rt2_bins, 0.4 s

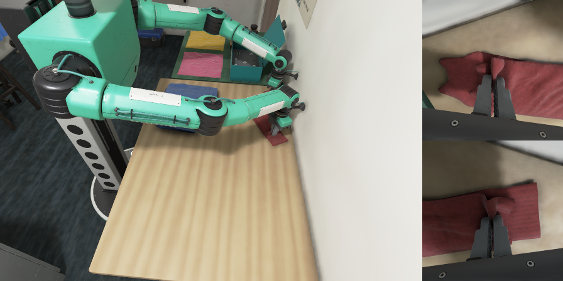R 745 27 18, 0 0 -100, 44 -90 0, 4. L 754 284 19, 0 0 -100, -46 -89 0, 5. Base. Camera 504 -701 804, -4 63 -77, 100 9 3

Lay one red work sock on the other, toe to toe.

0 131 122 128 128 128 128 186 131 135 128 128 128 128 185 128 128 128
